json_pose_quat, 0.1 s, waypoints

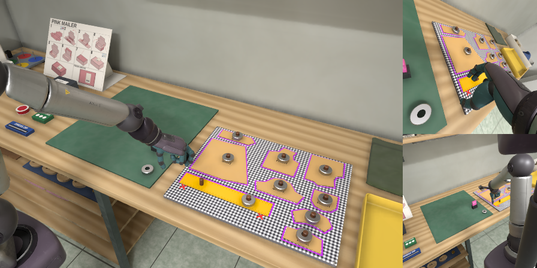R 498 -220 83, 0 0 -100, 66 -75 0, 59, tips 15 10 124, 24 84 125, 6 84 125, -10 40 66, -21 39 59. Base. Camera -83 -621 746, 70 36 -61, 45 -89 -1
{"arm": {"position": [0.498, -0.220, 0.083], "rotation": [0.002, 0.937, 0.351, -0.001], "gripper": 0.059, "thumb": [0.015, 0.010, 0.124], "index": [0.024, 0.084, 0.125], "middle": [0.006, 0.084, 0.125], "ring": [-0.010, 0.040, 0.066], "little": [-0.021, 0.039, 0.059]}, "base": [0.000, 0.000, 0.000]}

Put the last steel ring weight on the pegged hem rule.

{"arm": {"position": [0.491, -0.141, 0.079], "rotation": [0.002, 0.940, 0.342, 0.000], "index": [0.024, 0.085, 0.125], "middle": [0.006, 0.083, 0.125]}}
